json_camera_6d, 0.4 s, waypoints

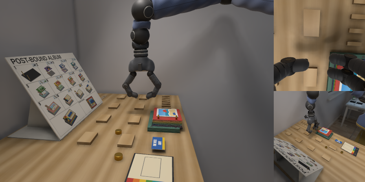R 25 29 822, 5 98 21, 99 -1 -15, 36, tips 0 -31 158, 15 27 160, -15 27 160. Base. Camera 295, -1 -97 -23
{"arm": {"position": [0.025, 0.029, 0.822], "rotation": [0.145, -0.218, 0.965, 0.988, -0.013, -0.151], "gripper": 0.036, "thumb": [0.000, -0.031, 0.158], "index": [0.015, 0.027, 0.160], "middle": [-0.015, 0.027, 0.160]}, "base": [0.000, 0.000, 0.000]}

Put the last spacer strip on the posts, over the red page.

{"arm": {"position": [-0.082, 0.005, 0.943], "rotation": [0.174, -0.226, 0.958, 0.984, 0.018, -0.175], "gripper": 0.030, "thumb": [0.000, -0.027, 0.159], "index": [0.015, 0.025, 0.160], "middle": [-0.015, 0.026, 0.160]}, "base": [0.000, 0.000, 0.000]}
